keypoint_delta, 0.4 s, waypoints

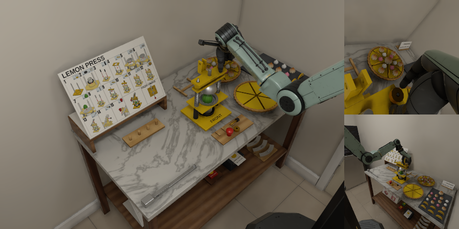R 216 855 1159, 1 100 0, 30 -1 95, 24, tips 20 26 149, 19 86 149, 8 52 89, -14 48 79. Base. Camera 1116, -1 71 70, 100 1 0

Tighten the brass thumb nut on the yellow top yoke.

R495499501507499504492500493t500509499i501493499m500500499r500500500
